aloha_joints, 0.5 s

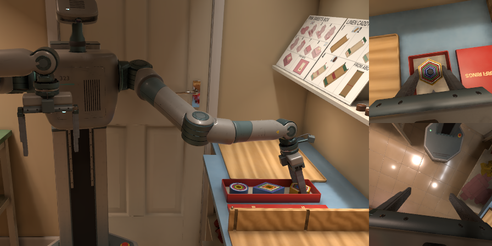R joints 105 33 -88 116 -74 94 -97, 510 -115 274, 0 0 -100, 0 100 0, 128. L joints 75 12 93 81 111 68 -19, 507 781 28, 8 34 -94, 97 -25 0, 71. Torso joints 671. Base. Camera 1619 -95 694, -90 32 -30, 32 95 4
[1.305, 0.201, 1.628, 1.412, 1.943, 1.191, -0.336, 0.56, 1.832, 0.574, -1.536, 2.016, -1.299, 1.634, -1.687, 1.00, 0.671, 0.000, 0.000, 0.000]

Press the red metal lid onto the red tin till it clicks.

[1.308, 0.201, 1.625, 1.412, 1.938, 1.194, -0.336, 0.67, 1.832, 0.574, -1.536, 2.016, -1.299, 1.634, -1.687, 1.00, 0.671, 0.000, 0.000, 0.000]
